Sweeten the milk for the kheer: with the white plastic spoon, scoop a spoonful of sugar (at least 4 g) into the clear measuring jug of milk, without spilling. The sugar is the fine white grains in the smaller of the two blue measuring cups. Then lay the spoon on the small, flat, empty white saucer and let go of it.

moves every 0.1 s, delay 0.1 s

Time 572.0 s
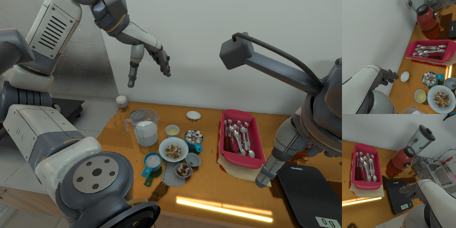C540 R547553283500600499581501559096t515488623i521606624m504606625r487607622l472604602e579510222 L487543342501600500420501440096t515512623i521394624m504394625r487393622l472396602e423542309

hold
Lt507496501i500497499m500499500
Lt537474501i501491496m500491499r500496499
Lt558443487i503475486m500478495r499487495l497496497
Lt550418467i505470479m500461483r497472485l494491493
Lt510412453i505472478m500465479r496469480l490484486
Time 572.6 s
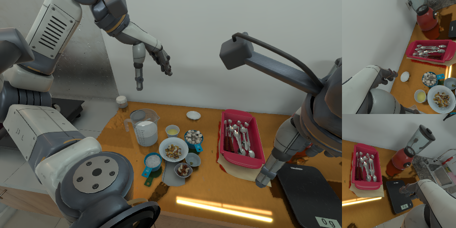C540 R547553283500600499581501559096t515488623i521606624m504606625r487607622l472604602e579510222 L487543342501600500420500440089t552488624i522385620m504383624r487388620l471395602e424542309

Lt485439464i503484485r496479484l491484485
Lt480469481i501495495m501491491l494492492
Lt488490495i498503503m500498499
Lt495506505i493527521m499519514r500511509l499501500
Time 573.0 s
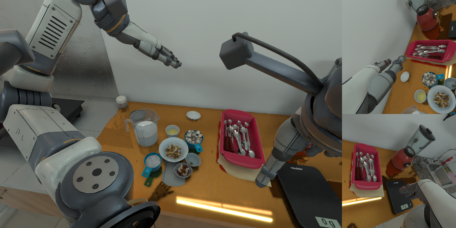C540 R547553283500600499581501559096t515488623i521606624m504606625r487607622l472604602e579510222 L487543342501600500420501440033t563401577i527358599m504348603r483358601l462381590e424542309

Lt492521512i491559528m499574520r503553521l502523512
Lt483535511i493579519m501602486r506591498l510562506
Lt472543501i497562506m503580456r507585458l515575476
Lt472537493m502536457r505547450l512551456
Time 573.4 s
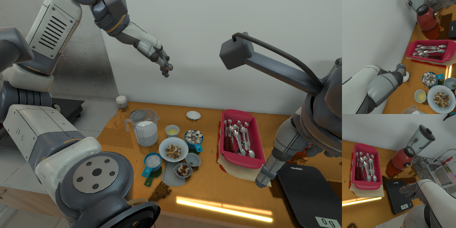C540 R547553283500600499581501559096t515488623i521606624m504606625r487607622l472604602e579510222 L487543342501600500420500440000t550418588i517414629m504421621r486413620l465410605e423542309

Lt481524495m501507480l508517466
Lt492510498i500502499m501502493
Lt497502498i500503499m500500495r500500495l501500495
Lt498502497i500504499m500500497
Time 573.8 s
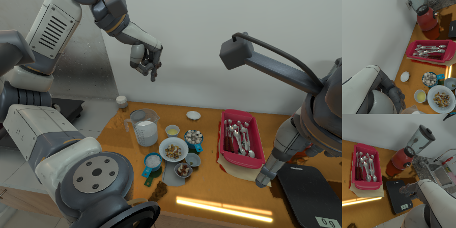C540 R547553283500600499581501559096t515488623i521606624m504606625r487607622l472604602e579510222 L487543342501600500420501440000t523454583i517447626m506457577r490460570l478462564e423542309

L501499501501501500500t498502499
L503496504502501500500t499501499i500502500
L504494506503502500500e504498505
L506492508503503500500e505496506
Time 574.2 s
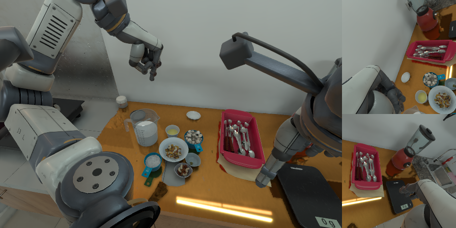C540 R547553283500600500581501559096t515488623i521606624m504606625r487607622l472604602e579510222 L487542343501600501419501441000t522456581i517452625m506456574r490460567l478462560e424542310

L508490510504504499500e507496508
L510489512505504499500i500501500e509497510
L510489515506504498500e511499512
L511489516506505498500i500500501e512500513
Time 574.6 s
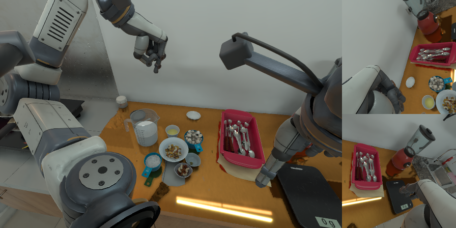C540 R547553283500600499581501559096t515488623i521606624m504606625r487607622l472604602e579510222 L491538347502600507416506446000t522456581i517452624m506456574r490460567l478462560e428540313

L512489518505506497500e514500514
L512491520504506496500e515502514
L511494522504505495500e515507514
L509497524503504494500e516511514
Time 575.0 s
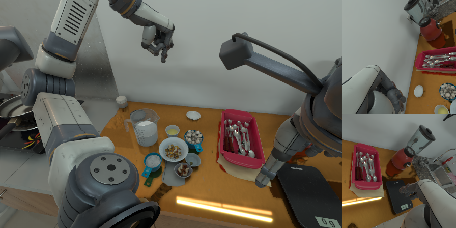C540 R547553283500600499581501559096t515488623i521606624m504606625r487607622l472604602e579510222 L496533356507599514412513454000t522456581i517453624m506456574r490460567l478462560e434540319

L506501526502503494500e515514513
L503507528500502494500e513517511
L499512530499501493500e513520510
Re499501499 L493518531498499493500e510522507
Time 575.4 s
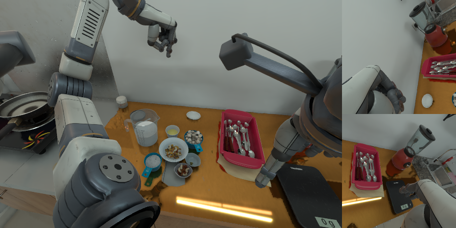C540 R547553283500600500581501559096t515488623i521606624m504606625r487607622l472604602e579510222 L499534367517597516412522459000t522456581i517453624m506456574r490460567l478462560e440546325

Re499498499 L487525531497497493500e506524503
L481533532495495494500e504525501
L475537530495494495500e503526499
L471539526495493495500e500524497
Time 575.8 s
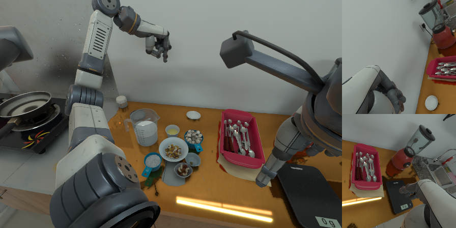C540 R547553283500600500581500559096t515488623i521606624m504606625r487607622l472604602e578509222 L494545380526596512416529454000t522456581i517453624m506456574r490460567l478462560e443556327

L468542521494492496500e497523494
L465544517494491498500e495521492
L464542513494491499500e495519491
L463540508494491499500e493517490
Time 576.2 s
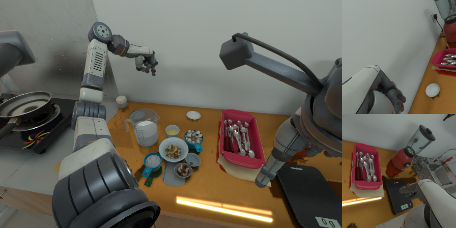C540 R547553283500600500581501559096t515488623i521606624m504606625r487607622l472604602e578510222 L481563390531595506424529442000t522456581i517453624m506456574r490460567l478462560e442567324

L464537504495492500500e492514489
L467532501495493501500e494511490
L471528499496494500500e494509491
L476523498497495500500e494508492
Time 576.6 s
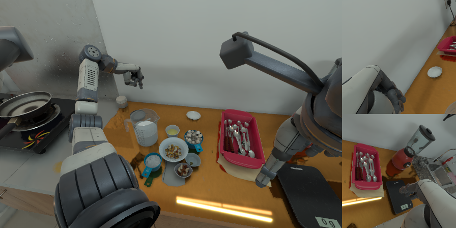C540 R547553283500600500581501559096t515488623i521606624m504606625r487607622l472604602e578510222 L465580392532595502432525431000t522456581i517453624m506456574r490460567l478462560e440573320

L481517498497496501500e495504494
L488510499498497501500
L495504499
hold
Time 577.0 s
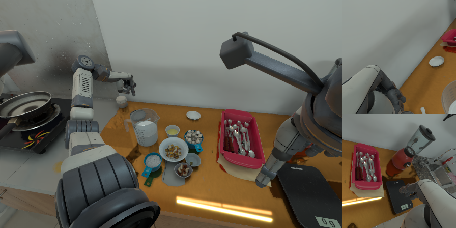C540 R547553283500600499581501559096t515488623i521606624m504606625r487607622l472604602e578510222 L457588391532595500436522426000t522456581i517453624m506456574r490460567l478462560e437575317

L500500500
hold
hold
L501506499
L502513498
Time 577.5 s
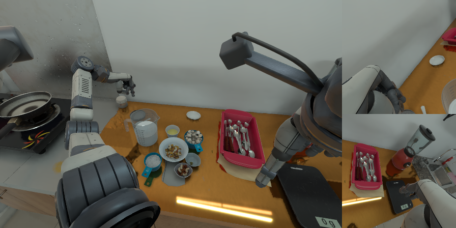C540 R547553283500600500581501559096t515488623i521606624m504606625r487607622l472604602e578510222 L456588391532595500437521426000t522456581i517453624m506456574r490460567l478462560e437576317

L502524497
L503533497500499500500
L503539496
L503539496
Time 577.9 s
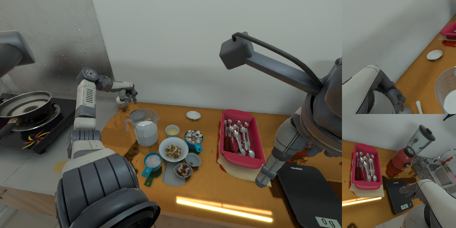C540 R547553283500600499581501559096t515488623i521606624m504606625r487607622l472604602e578510222 L457600390532595500437521425000t522456581i517453624m506456574r490460567l478462560e438582314

L503537496
L503535496
L502532497
L501528498
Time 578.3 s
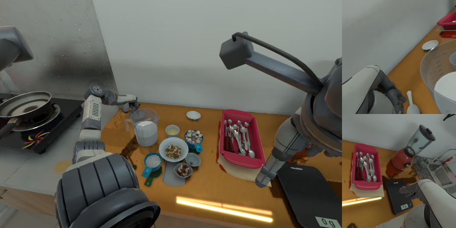C540 R547553283500600500581501559096t515488623i521606624m504606625r487607622l472604602e578510222 L459617388532595500437521425000t522456581i517453624m506456574r490460567l478462560e440590310

L501519499
L501512499
L500505499
hold
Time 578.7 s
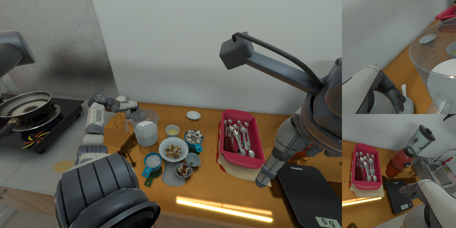C540 R547553283500600500581501559096t515488623i521606624m504606625r487607622l472604602e578510222 L459624388532595500437521425000t522456581i517453624m506456574r490460567l478462560e442593308

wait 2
L500501500
L500503501
L500505501
L500505501
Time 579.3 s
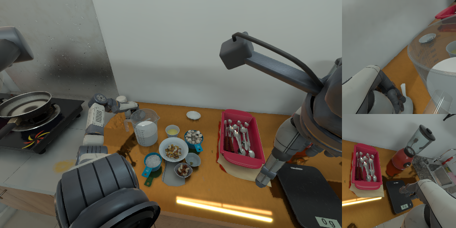C540 R547553283500600500581501559096t515488623i521606624m504606625r487607622l472604602e578510222 L459625388531595500437521425000t522456581i517453624m506456574r490460567l478462560e442593308

L500505500
L500505500
L500505500
L500505500
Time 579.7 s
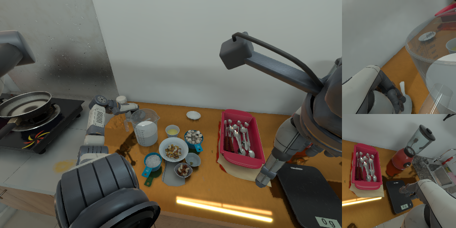C540 R547553283500600500581501559096t515488623i521606624m504606625r487607622l472604602e578510222 L459627388531595500437521425000t522456581i517453624m506456574r490460567l478462560e443593308

L500505500
L500505500
L500505500500501501500
L500505500
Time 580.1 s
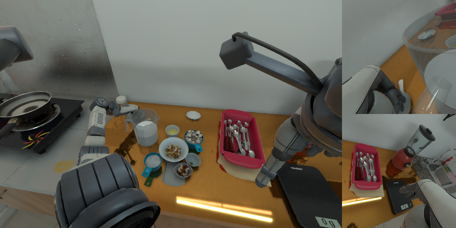C540 R547553283500600500581501559096t515488623i521606624m504606625r487607622l472604602e578510222 L459629388532595501437521425000t522456581i517453624m506456574r490460567l478462560e443593308

L500505500500500500500
L500505500
L500505500
L500500500
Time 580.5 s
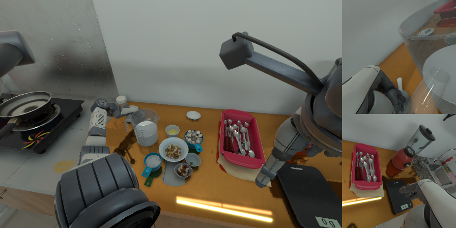C540 R547553283500600500581501559096t515488623i521606624m504606625r487607622l472604602e578510222 L459631388531595500437521426000t522456581i518453624m506456574r490460567l478462560e444594308

hold
hold
hold
hold
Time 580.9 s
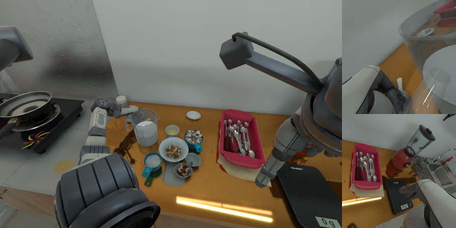C540 R547553283500600500581501559096t515488623i521606624m504606625r487607622l472604602e578510222 L459631388531595500437521426000t522456581i517453624m506456574r490460567l478462560e444594308

hold
L499500500
L497501499500501500500
L495501498500502500500i499498501
L492502496500503500500
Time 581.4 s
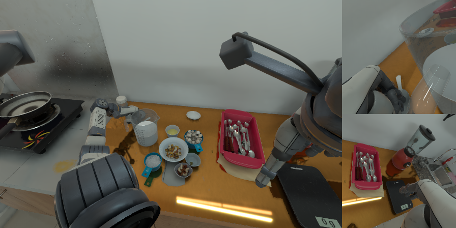C540 R547553283500600500581501559096t515488623i521606624m504606625r487607622l472604602e578510222 L458631388531595500436521426000t522456581i517453624m506456574r490460567l478462560e443593308

L489502493500504500500
L485502490500504501500
L483502488500503501500
L482502487
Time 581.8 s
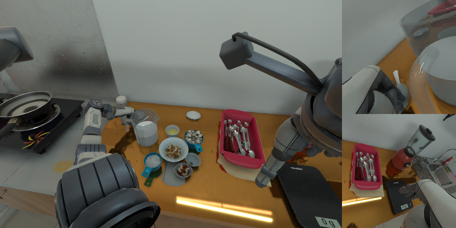C540 R547553283500600500581501559096t515488623i521606624m504606625r487607622l472604602e578510222 L453631384531595499432521430000t522456581i517450625m506456574r490460567l478462560e441591308

L483502485500500501500
L483502484500498501500
L484502483500495501500
L485502482500494501500
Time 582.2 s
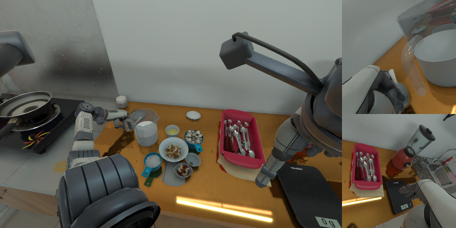C540 R547553283500600499581501559096t515488623i521606624m504606625r487607622l472604602e578510222 L445631378530595500433521429000t522456581i517449625m506456574r490460567l478462560e438593304

L485502481500493501500
L486502480500492500500i500503499
L488502479500491500500
L489502479500490501500
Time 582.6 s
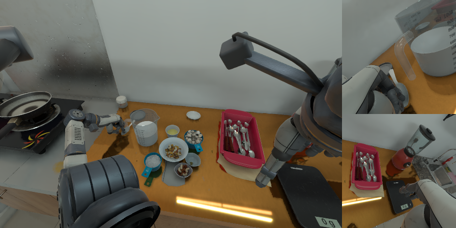C540 R547553283500600499581501559096t515488623i521606624m504606625r487607622l472604602e578510222 L439632370529595505441522422000t522456581i517449625m506456574r490460567l478462560e436598293

L489502479499490501500i500504499
L490502478499489501500
L492502478500488501500i501505498
L494502477500488500500i501504498
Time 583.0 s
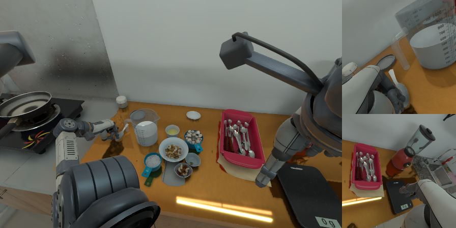C540 R547553283500600499581501559096t515488623i521606624m504606625r487607622l472604602e578510222 L435632361527596509454521414000t522456581i517452625m506456574r490460567l478462560e437603281

L494502477500488500500
L495501477500487501500i500501500
L497501476499487501500i500499500
L498502476499487500500i500501500
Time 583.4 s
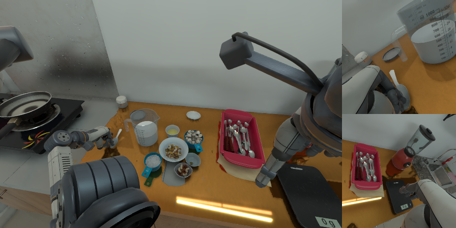C540 R547553283500600499581501559096t515488623i521606624m504606625r487607622l472604602e578510222 L432632352524596515471521407000t522457580i518455624m506456574r490460567l478462560e441607269

L499502476500487500500i500499500
L500502476500487501500i500501500
L501502476499486501500
L502502477499486500500i500501500
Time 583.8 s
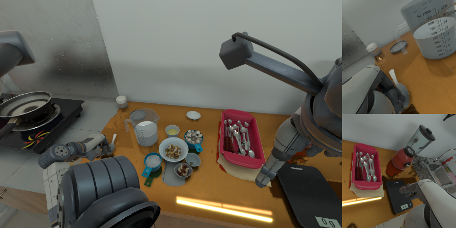C540 R547553283500600499581501559096t515488623i521606624m504606625r487607622l472604602e578510222 L431632342519596519489521403000t522456580i517451625m506456574r490460567l478462560e448610257

L503502480500489500500i500503499
L503502488500493500500e518504493
L502502495499497500500i500504499e515506504
L500500500500500500500e500500500
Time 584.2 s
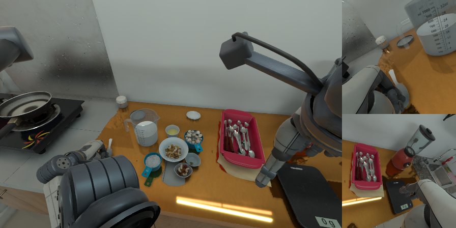C540 R547553283500600499581501559096t515488623i521606624m504606625r487607622l472604602e578510222 L432632335516596522503522402000t522456580i517451625m506456574r490460567l478462560e457612249

hold
Li500502499
Li500502499
Li500501500
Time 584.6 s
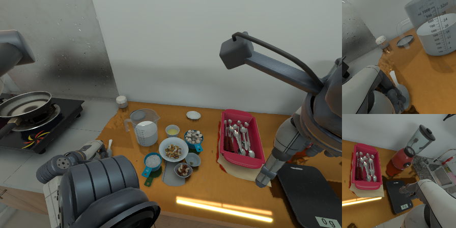C540 R547553283500600499581501559096t515488623i521606624m504606625r487607622l472604602e578510222 L432632335516596522503522402000t522456580i518454624m506456574r490460567l478462560e457612249

hold
hold
hold
Li500499500
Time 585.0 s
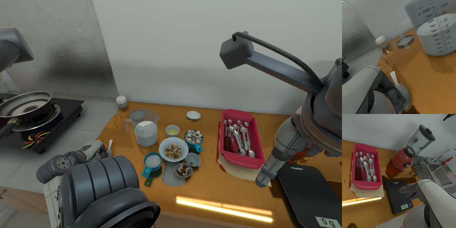C540 R547553283500600500581501559096t515488623i521606624m504606625r487607622l472604602e578510222 L432632335516596522503522402000t522456580i518455624m506456574r490460567l478462560e457612249

R500498500 L500498500i499498500
R500493500e500493500 L500493500i500499500e500493500
R500486500e500485500 L500486500i500501500e500485500
R500480500e500480500 L500480500i500501500e500480500
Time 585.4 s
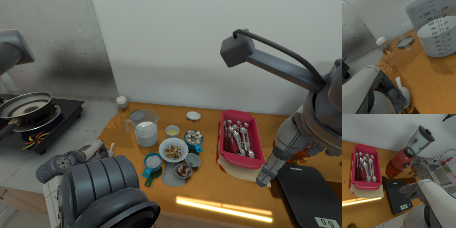C540 R547551283500600499581501559096t515488623i521606624m504606625r487607622l472604602e578509222 L432630335516596522503522402000t522456580i517453624m506456574r490460567l478462560e457612249

R500475500e499478500 L500475500i500500501e498479500
R500475500e499478500 L500475500i500498501e498479501
R500479500e500479500 L500479500e499479500
R500481500e500480500 L500481500e500480500
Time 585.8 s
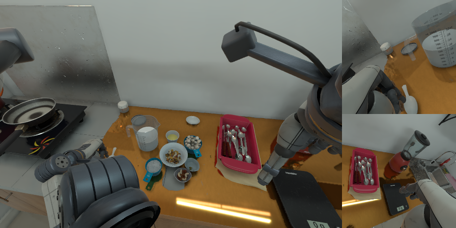C540 R545554283500600499580501559096t515488623i521606624m504606625r487607622l472604602e577513222 L430633335516596522503522402000t522456580i518453624m506456574r490460567l478462560e455616248

R500481500e500481500 L500481500e500480500
R500481500e500481500 L500481500e500480500
R500480500e500480500 L500480500e500480500
R500480500e500480500 L500480500e500480500
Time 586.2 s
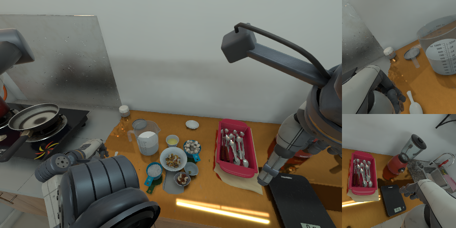C540 R546551283500600500581501559096t515488623i521606624m504606625r487607622l472604602e578510222 L432630336516596522503522402000t522456580i517452625m506456574r490460567l478462560e456612249

R500480500e500480500 L500481500e500480500
R500481500e500480500 L500481500e500480500
R500484500e501481501 L500484500e502481500
R500500500e500499500 L500500500e501498500
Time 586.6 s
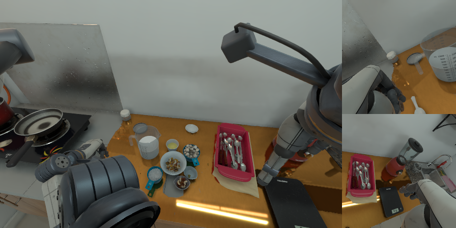C540 R542554280500600500581501559096t515488623i521606624m504606625r487607622l472604602e573513219 L428633333516596522502522402000t522456580i517452625m506456574r490460567l478462560e452615246

Re500508500 Le499508500
hold
hold
hold
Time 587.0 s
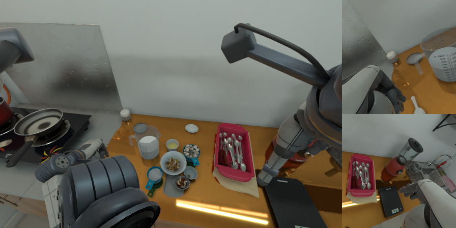C540 R542555280500600499581501559096t515488623i521606624m504606625r487607622l472604602e573513219 L428634333516596522502522402000t522456580i517452625m506456574r490460567l478462560e452615246

hold
Lt499499503i499497501
Lt499501518i498481504
Lt496519538i497467504
Lt495548539i499457500
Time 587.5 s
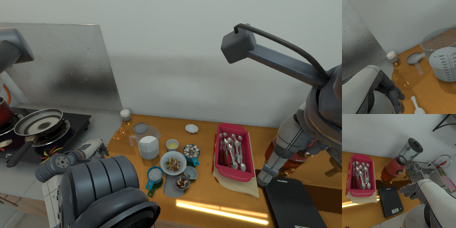C540 R542555280500600500581501559096t515488623i521606624m504606625r487607622l472604602e573513219 L428634333516596522502522402000t521456592i516441628m506456574r490460567l478462560e452615246

Lt495553523i500462496l501499500
Lt498534506i500474495
Lt499515498i500486496
Lt500506499
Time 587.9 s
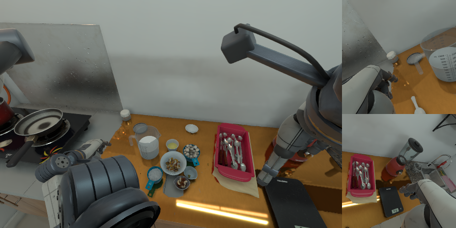C540 R542555280500600500581501559096t515488623i521606624m504606625r487607622l472604602e573513219 L428634333516596522502522402065t516507624i515397625m506456574r490460567l479461560e452615246

hold
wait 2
Lt500499500i500501500
L500502501500503501500t500489501i500512501
L500503502500506501500t500486501i500512500e499502507
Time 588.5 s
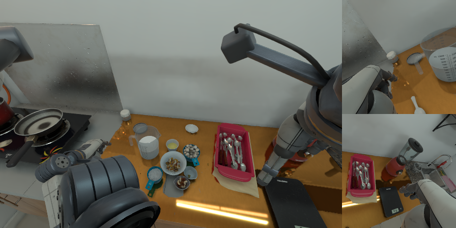C540 R542555280500600500581501559096t515488623i521606624m504606625r487607622l472604602e573513219 L428634333516596522502522402069t515512623i515398625m506456574r490460567l479461560e452615246

L500505503500509501500t500486499e498503512
L500507505500512502500t500489493i500509489e490499508
L501509506499514503500t500487484i501512482
L500509505499515503500t500490484i501510484
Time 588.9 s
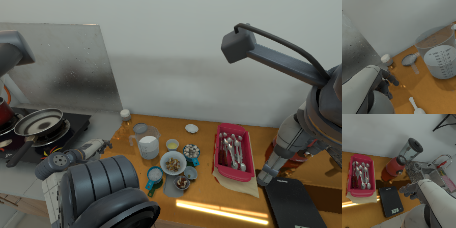C540 R542555280500600499581501559096t515488623i521606624m504606625r487607622l472604602e573513219 L428636334517597520489522403045t516494622i515413623m506456574r490460567l479461560e450615250

L500509505500515502500t500489489i501509492
L500509506500515502500t501489496i501510499
L501509506499515503500t501490499i501512500
L501509506499515503500t500497499i500502499r500500499
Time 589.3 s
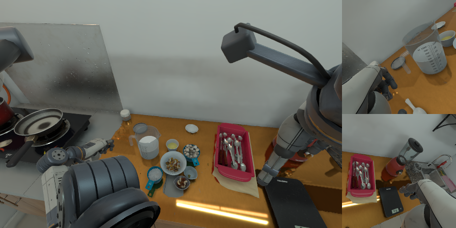C540 R542555280500600500581501559096t515488623i521606624m504606625r487607622l472604602e573513219 L428640337517597515466520408023t516480607i517428608m506456574r490460567l479461560e443613254

L501510505500515503500t500493497i501507496m500500498r500500497l500500498
L500510506500515503500t501496500i501503500m500499500r500500499l500501500
L500509506499515503500t500499499i501507498m500500499l500500499
L500509506499515502500t501492497i502513495m500500497r500499498l500500498
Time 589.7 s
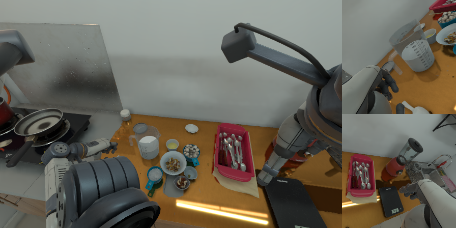C540 R542555280500600500581501559096t515488623i521606624m504606625r487607622l472604602e573513219 L428645339516598511445518419010t517471605i518436606m506456573r490460565l479461559e437611259

L501509505500515502500t500500501i500500501m500500501r500500501l500500501
L501509505500515503500t501493498i500504499m500500499r500500499l501500500
L501509506499515503500t500503502i498492504m500500502r500500502l501500502
L501509506499515503500i499495502m500500501
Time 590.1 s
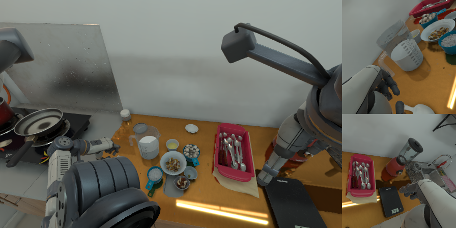C540 R542555280500600500581501559096t515488623i521606624m504606625r487607622l472604602e573513219 L428649341514599506427515434004t517468605i519441606m506456573r490460565l479461559e432608267

L500509506500515503500l500500501
L500510506500516503500m500500501
L501509506499515502500
L501509506499515502500
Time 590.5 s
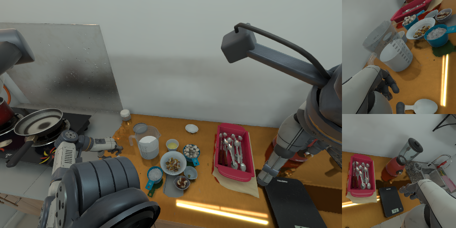C540 R542555280500600500581501559096t515488623i521606624m504606625r487607622l472604602e573513219 L429653344510599503412510453009t517470606i518436608m506456574r490459566l479461560e429605275

L501510506500515503500
L502510505500515503500
L501508505500514503500
L500507505500513502500
